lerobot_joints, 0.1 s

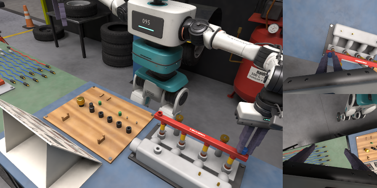R joints 165 75 -137 98 -70 114 -145, 350 -460 308, 0 0 -100, 26 97 0, 128. L joints 57 86 -43 77 85 -103 -159, 370 624 150, 0 0 -100, 52 -85 0, 19. Torso joints 395. Base. Camera 897 636 651, -61 -53 -60, -67 74 4
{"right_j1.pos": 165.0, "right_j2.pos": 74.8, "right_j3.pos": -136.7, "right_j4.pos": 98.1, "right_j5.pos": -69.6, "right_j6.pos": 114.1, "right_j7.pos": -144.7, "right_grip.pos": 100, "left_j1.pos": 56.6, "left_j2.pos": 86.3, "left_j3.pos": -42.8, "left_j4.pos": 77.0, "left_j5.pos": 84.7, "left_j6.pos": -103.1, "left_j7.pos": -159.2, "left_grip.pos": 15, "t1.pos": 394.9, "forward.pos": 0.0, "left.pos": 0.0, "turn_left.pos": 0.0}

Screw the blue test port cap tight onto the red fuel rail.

{"right_j1.pos": 165.0, "right_j2.pos": 74.9, "right_j3.pos": -136.7, "right_j4.pos": 98.2, "right_j5.pos": -69.7, "right_j6.pos": 114.1, "right_j7.pos": -144.7, "right_grip.pos": 100, "left_j1.pos": 56.6, "left_j2.pos": 86.2, "left_j3.pos": -42.6, "left_j4.pos": 76.9, "left_j5.pos": 84.6, "left_j6.pos": -103.3, "left_j7.pos": -164.7, "left_grip.pos": 0, "t1.pos": 395.0, "forward.pos": 0.0, "left.pos": 0.0, "turn_left.pos": 0.0}
